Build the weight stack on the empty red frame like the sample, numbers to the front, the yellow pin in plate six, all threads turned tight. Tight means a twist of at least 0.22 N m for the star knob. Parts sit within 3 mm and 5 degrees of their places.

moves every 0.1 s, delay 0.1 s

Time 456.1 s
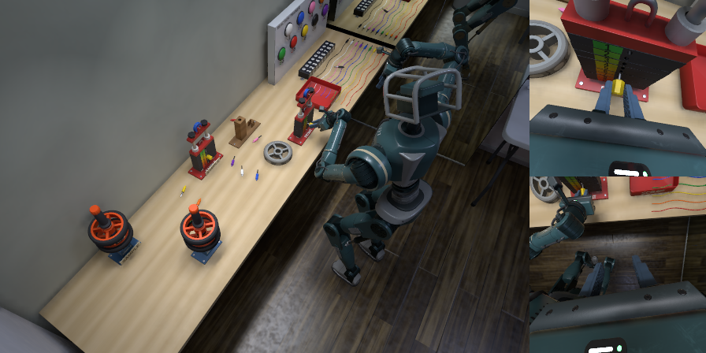C554 R633787589476596511540500592051e716758600 L560859591438568539554501584021e569846504

L495500503
L495499503
L496499503
L496499503
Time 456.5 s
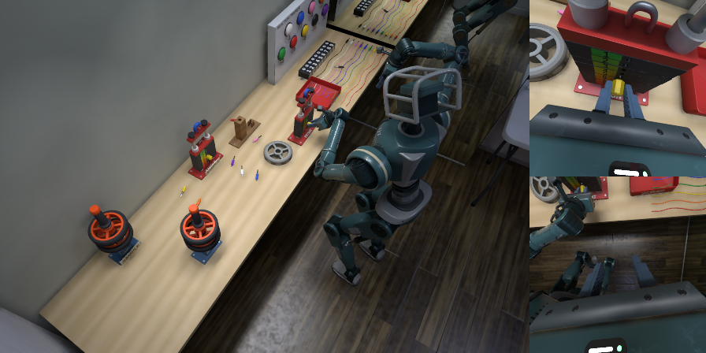C554 R633787589476596511540500592051e716758600 L558859592438568539554501584021e569846504

L495499503
L495499504
L500500500
hold
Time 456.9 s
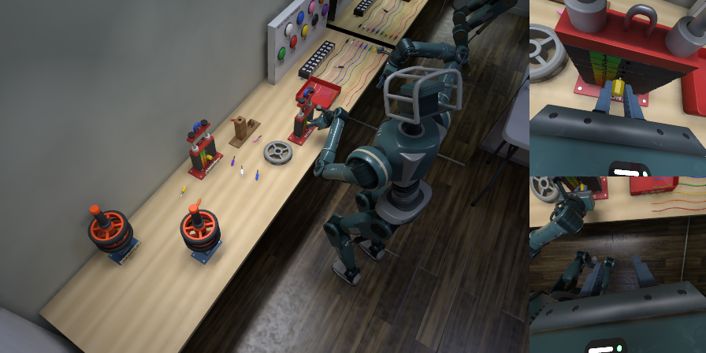C554 R633787589476596511540500592051e716758600 L557859593438568539554501584021e568845505

hold
hold
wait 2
L500499500500500501511
L500499500500500501515
